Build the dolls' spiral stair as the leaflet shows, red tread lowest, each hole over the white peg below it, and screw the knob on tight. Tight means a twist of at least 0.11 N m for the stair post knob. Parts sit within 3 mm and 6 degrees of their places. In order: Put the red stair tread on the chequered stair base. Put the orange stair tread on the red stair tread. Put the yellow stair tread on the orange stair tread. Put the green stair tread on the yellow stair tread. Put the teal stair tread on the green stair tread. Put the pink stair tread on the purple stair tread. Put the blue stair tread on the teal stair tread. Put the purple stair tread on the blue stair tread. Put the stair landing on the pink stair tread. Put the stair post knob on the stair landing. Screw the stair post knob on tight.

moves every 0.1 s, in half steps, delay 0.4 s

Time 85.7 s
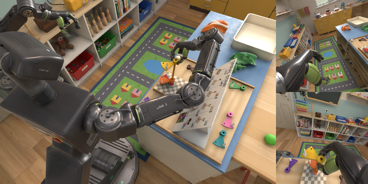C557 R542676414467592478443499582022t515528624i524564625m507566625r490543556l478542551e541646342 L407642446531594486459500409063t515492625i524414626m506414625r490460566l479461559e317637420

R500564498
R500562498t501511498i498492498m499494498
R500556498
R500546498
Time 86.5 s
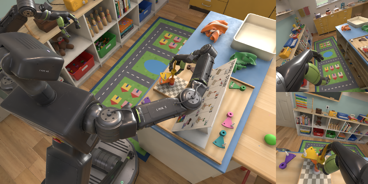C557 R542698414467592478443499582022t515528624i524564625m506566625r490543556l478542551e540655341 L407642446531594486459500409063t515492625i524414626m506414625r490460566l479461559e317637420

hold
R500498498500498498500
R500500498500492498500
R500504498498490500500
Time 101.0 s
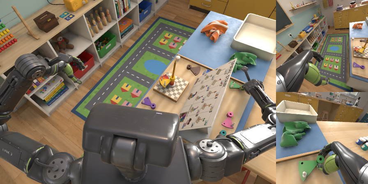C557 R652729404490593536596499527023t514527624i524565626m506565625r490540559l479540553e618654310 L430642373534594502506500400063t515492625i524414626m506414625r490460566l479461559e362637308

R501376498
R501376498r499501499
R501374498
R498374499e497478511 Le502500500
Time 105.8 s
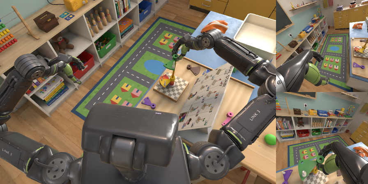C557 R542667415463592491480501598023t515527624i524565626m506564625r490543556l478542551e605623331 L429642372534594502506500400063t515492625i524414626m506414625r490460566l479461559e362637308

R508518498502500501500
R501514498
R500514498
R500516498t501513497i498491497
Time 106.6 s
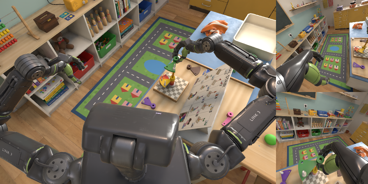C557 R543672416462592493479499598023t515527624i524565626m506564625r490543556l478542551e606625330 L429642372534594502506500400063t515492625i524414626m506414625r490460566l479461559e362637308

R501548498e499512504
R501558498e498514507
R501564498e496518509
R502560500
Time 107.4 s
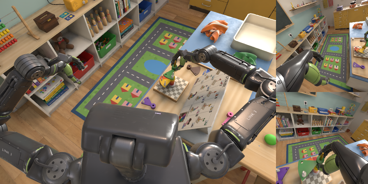C557 R543689415462592493479499598022t515527624i523565626m506564625r490543556l478542551e606631332 L429642372534594502506500400063t515492625i524414626m506414625r490460566l479461559e362637308

hold
hold
R501500498500498500500
R500504498502496500500
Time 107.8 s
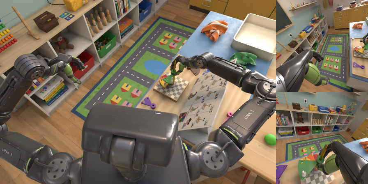C557 R543698415462592493479499598022t516527624i523565626m506564625r490543556l478542551e606634333 L429642372534594502506500400063t515492625i524414626m506414625r490460566l479461559e362637308

R500506498
R501504498500498500500
R501504498
R501506498500502500500
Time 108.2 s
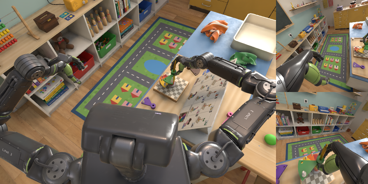C557 R543698415462592493479499598022t515527624i523565626m506564625r490543556l478542551e606634333 L429642372534594502506500400063t515492625i524414626m506414625r490460566l479461559e362637308

R501504498500504500500t499513497
R501500498500508500500
R501500498500518500500
R501500498500522500500e496476501
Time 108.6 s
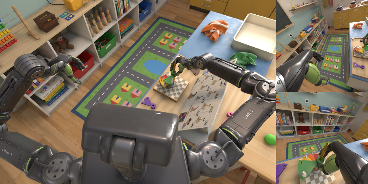C557 R543700415462592492477499597022t515527624i523565626m506564625r490543556l478542551e606635333 L429642372534594502506500400063t515492625i524414626m506414625r490460566l479461559e362637308

R501500498
R502500500502498500500
R502504500500490500500
R502504500500488500500
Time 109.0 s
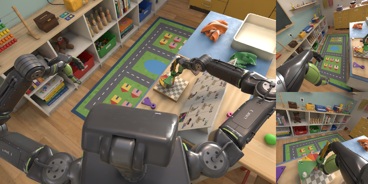C557 R543701415462592496487499599022t514527624i523565625m506564625r490543556l478542551e606634333 L429642372534594502506500400063t515492625i524414626m506414625r490460566l479461559e362637308

R502508500500490500500
R502510500t502514497i499492498
R501510498500498500500
R501510498502498500500
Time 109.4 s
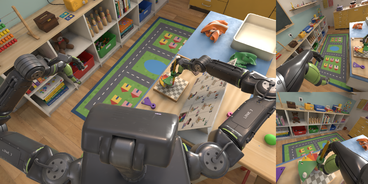C557 R543701415462592496486499599022t514527624i523564625m506564625r490543556l478542551e605632333 L429642372534594502506500400063t515492625i524414626m506414625r490460566l479461559e362637308

R502510500
R502510500500498500500
R502508500
R502508500
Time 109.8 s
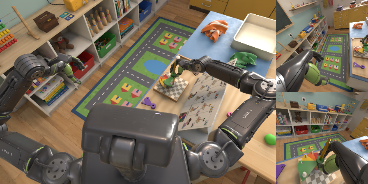C557 R543704415462592494482499598022t514527625i524565626m506564625r490543556l478542551e605634334 L429642372534594502506500400063t515492625i524414626m506414625r490460566l479461559e362637308

R500506498
hold
Rt500513496
hold
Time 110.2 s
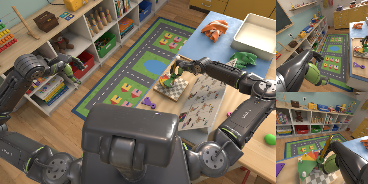C557 R543706415462592494480499598022t515527625i524565626m506564625r490543556l478542551e605636334 L429642372534594502506500400063t515492625i524414626m506414625r490460566l479461559e362637308

Rt500510497i499493498m500497499
R501498498t500503500i500498500m500499500
Rt500499500i500501500m500501500
R500496498t500497500i500503500m500503500
R500496498t500495500i500505500m500505500
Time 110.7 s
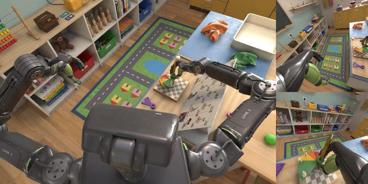C557 R543707415462592494480499598022t515527624i524565626m506564625r490543556l478542551e605636335 L429642372534594502506500400063t515492625i524414626m506414625r490460566l479461559e362637308

R500492498t500489500i500513499m500512500r500500503l501498502
R500486498t500492500i500510499r500499504l500499503
R500468498i500506500r500498507l501498506
R500454498t500499500i500501500r500499504e504482493
R500446498r500501504l500500503e502474493
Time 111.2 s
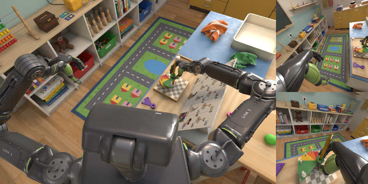C557 R543707415463593494480499598029t515524624i524568626m506567625r490543556l478542551e605636334 L429642372534594502506500400063t515492625i524414626m506414625r490460566l479461559e362637308

R500450498r500500502l500500502
R499470496r500500502l500500502
hold
Rr500499501
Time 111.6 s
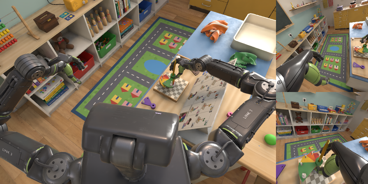C557 R543702415462592494481499598046t515516624i524578625m506577625r490541562l478540556e606634333 L429642372534594502506500400063t515492625i524414626m506414625r490460566l479461559e362637308

R500498500m501500500r500499501
R500494498t500494500i500506500m501506500
R500476498t500492500i500508500m500508500r500500501
R501452498
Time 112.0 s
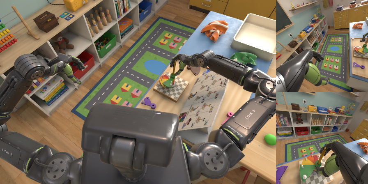C557 R543694415462592494481499598046t515516625i524578625m506577625r490541565l478539559e606631332 L429642372534594502506500400063t515492625i524414626m506414625r490460566l479461559e362637308

R501424498500498500500
R504404493
R515394478500496500500e512470474
R531400457498494500500e523478459
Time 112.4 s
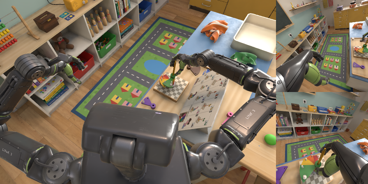C557 R543692415462592494481499598056t515512625i524582625m507582625r490540566l478539559e606630332 L429642372534594502506500400063t515492625i524414626m506414625r490460566l479461559e362637308

R549424432498494500500e538498437
R563452412500494500500e547518418
R571472404500494500500e547530408
R572482401498494500500
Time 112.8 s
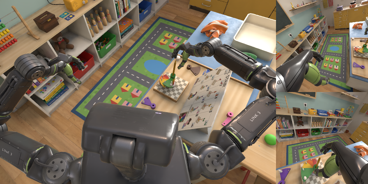C557 R544676414462592493480499598062t515508625i524585625m506585625r490540566l478539559e608625328 L429642372534594502506500400063t515492625i524414626m506414625r490460566l479461559e362637308

R572488400498492500500
R572490400498492500500
R572492400498494499500
R571494398498494499500
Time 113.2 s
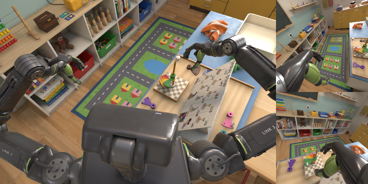C557 R557661397462592492475499597062t515508625i524585625m506585625r490540566l478539559e617628311 L429642372534594502506500400063t515492625i524414626m506414625r490460566l479461559e362637308

R571496398498492500500
R572500400498492500500e492564428
R572500401498494499500
R570506402498494499500
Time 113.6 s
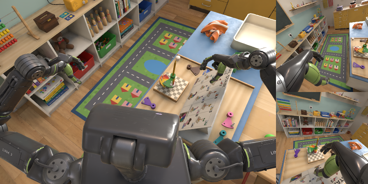C557 R572659375462592489471499596062t515508625i524585625m506585625r490540566l478539559e623640291 L429642372534594502506500400063t515492625i524414626m506414625r490460566l479461559e362637308

R565528407498494499500
R558554419498494500500e472554439
R540584445498492500500e470552448
R520608472498492499500e470544454
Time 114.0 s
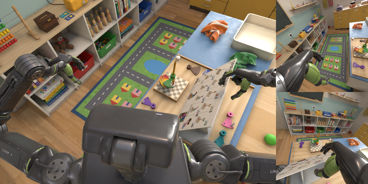C557 R586659356462592488467499595062t515508625i524585625m506585625r490540566l478539559e622654274 L429642372534594502506500400063t515492625i524414626m506414625r490460566l479461559e362637308

R508618490498494499500e472536462
R501620498500494498500e474532469
R498620500e478528477
R498616500500496500500e479526483
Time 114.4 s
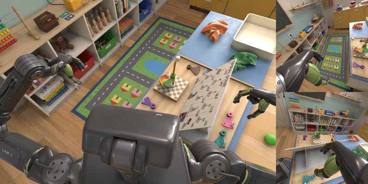C557 R600670337462592486463499593062t515508625i524585625m506585625r490540566l478539559e616666261 L429642372534594502506500400063t515492625i524414626m506414625r490460566l479461559e362637308

R498604500e483524490
R499588502501498498500e484522496
R500570500e487520497
R500548500
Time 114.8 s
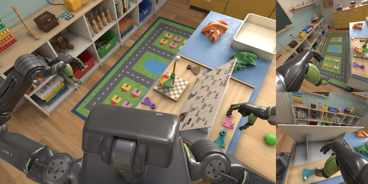C557 R601697335464592483458500591062t515508625i524585625m506585625r490540566l478539559e611673254 L429642372534594502506500400063t515492625i524414626m506414625r490460566l479461559e362637308

R498526500
R498506500
hold
hold
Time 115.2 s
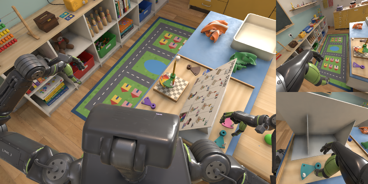C557 R601717335464592482456501590062t515508625i524585625m506585625r490540566l478539559e607678253 L430642372534594502506500400063t515492625i524414626m506414625r490460566l479461559e362637308

hold
hold
R500500502
hold
hold
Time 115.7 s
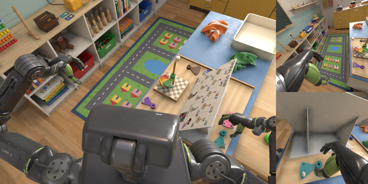C557 R601720335465592482457501590062t515508625i524585625m506585625r490540566l478539559e607679253 L429642372534594502506500400063t515492625i524414626m506414625r490460566l479461559e362637308

hold
R500524498t500512500i500488500m500488500
R501550498t500513500
R501554498t500512500i500488500m500488500
R501542498t500510500i500488500m500489500e491518504
R500528498t500510500i500488500m500489500
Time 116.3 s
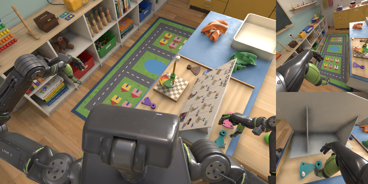C557 R601721335465592482457501590062t515508625i524585625m506585625r490540566l478539559e607679253 L429642372534594502506500400063t515492625i524414626m506414625r490460566l479461559e362637308

R498514500t500510500i500492500m500490500
R500506500500500500500t500501500i500494500m500499500
Rt501505498i499498499m500499499r500500499
Rt501510497i499496498m500497498r500500497l501500498
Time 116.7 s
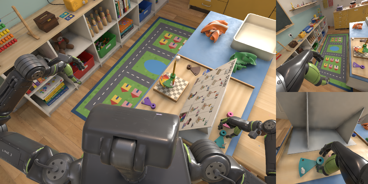C557 R601731334465592482456501590034t515522625i524571625m506571625r490540566l478539559e605681253 L430642372534594502506500400063t515492625i524414626m506414625r490460566l479461559e362637308

Rt501514496i498495498m500495498
Rt501511497r500500497l501500497
Rm500496499r500500497
R498494500l501500498
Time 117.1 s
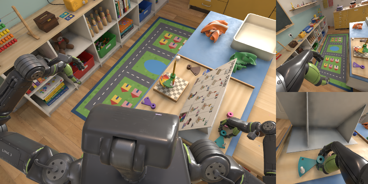C557 R601733334464592482456500590024t515525625i525564626m506565625r490540566l478539559e605682254 L429642372534594502506500400063t515492625i524414626m506414625r490460566l479461559e362637308

R500476500r500500497l500500498
R500454500
R500426500t500511497i499494498m500495498r500501497l500500498
R500402500r500501497l500501498e514476499
